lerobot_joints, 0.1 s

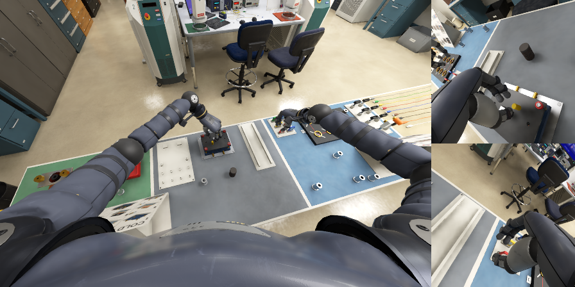R joints 46 61 -64 92 56 -42 21, 576 -337 152, 0 0 -100, 97 24 0, 25, tips 15 27 125, 24 67 126, 6 66 125, -10 40 66, -22 39 60. L joints 50 11 -54 60 80 -82 -81, 529 15 122, 0 0 -100, 41 91 0, 16, tips 15 -32 124, 24 -62 125, 6 -63 125, -10 -42 63, -21 -39 58. Torso joints 889. Base. Head 0 59. Camera 119 -1 735, 52 0 -85, -1 -100 0
{"right_j1.pos": 46.1, "right_j2.pos": 60.6, "right_j3.pos": -64.2, "right_j4.pos": 91.5, "right_j5.pos": 56.1, "right_j6.pos": -41.7, "right_j7.pos": 21.3, "right_grip.pos": 26, "right_thumb_x.pos": 15.0, "right_thumb_y.pos": 27.0, "right_thumb_z.pos": 124.7, "right_index_x.pos": 23.8, "right_index_y.pos": 66.9, "right_index_z.pos": 125.9, "right_middle_x.pos": 6.0, "right_middle_y.pos": 66.1, "right_middle_z.pos": 125.3, "right_ring_x.pos": -10.1, "right_ring_y.pos": 40.0, "right_ring_z.pos": 65.9, "right_little_x.pos": -21.6, "right_little_y.pos": 38.7, "right_little_z.pos": 59.6, "left_j1.pos": 49.8, "left_j2.pos": 11.4, "left_j3.pos": -54.0, "left_j4.pos": 60.0, "left_j5.pos": 80.3, "left_j6.pos": -82.4, "left_j7.pos": -81.3, "left_grip.pos": 16, "left_thumb_x.pos": 14.8, "left_thumb_y.pos": -31.7, "left_thumb_z.pos": 124.2, "left_index_x.pos": 24.0, "left_index_y.pos": -62.1, "left_index_z.pos": 125.3, "left_middle_x.pos": 6.1, "left_middle_y.pos": -62.6, "left_middle_z.pos": 125.0, "left_ring_x.pos": -10.0, "left_ring_y.pos": -41.8, "left_ring_z.pos": 63.5, "left_little_x.pos": -21.2, "left_little_y.pos": -39.2, "left_little_z.pos": 58.5, "t1.pos": 888.9, "forward.pos": 0.0, "left.pos": 0.0, "turn_left.pos": 0.0, "pan.pos": -0.3, "tilt.pos": 58.6}

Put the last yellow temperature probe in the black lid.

{"right_j1.pos": 46.1, "right_j2.pos": 60.6, "right_j3.pos": -64.2, "right_j4.pos": 91.6, "right_j5.pos": 56.0, "right_j6.pos": -41.8, "right_j7.pos": 21.4, "right_grip.pos": 26, "right_thumb_x.pos": 15.3, "right_thumb_y.pos": 26.5, "right_thumb_z.pos": 124.7, "right_index_x.pos": 23.7, "right_index_y.pos": 66.9, "right_index_z.pos": 125.9, "right_middle_x.pos": 6.0, "right_middle_y.pos": 65.9, "right_middle_z.pos": 125.2, "right_ring_x.pos": -10.1, "right_ring_y.pos": 40.0, "right_ring_z.pos": 65.4, "right_little_x.pos": -21.4, "right_little_y.pos": 38.7, "right_little_z.pos": 59.7, "left_j1.pos": 49.3, "left_j2.pos": 13.8, "left_j3.pos": -52.6, "left_j4.pos": 65.3, "left_j5.pos": 79.6, "left_j6.pos": -81.4, "left_j7.pos": -73.9, "left_grip.pos": 46, "left_thumb_x.pos": 14.8, "left_thumb_y.pos": -14.7, "left_thumb_z.pos": 124.2, "left_index_x.pos": 24.0, "left_index_y.pos": -79.1, "left_index_z.pos": 125.3, "left_middle_x.pos": 6.1, "left_middle_y.pos": -79.5, "left_middle_z.pos": 125.0, "left_ring_x.pos": -10.1, "left_ring_y.pos": -41.9, "left_ring_z.pos": 64.5, "left_little_x.pos": -21.2, "left_little_y.pos": -39.5, "left_little_z.pos": 59.5, "t1.pos": 888.9, "forward.pos": 0.0, "left.pos": 0.0, "turn_left.pos": 0.0, "pan.pos": -0.3, "tilt.pos": 58.6}
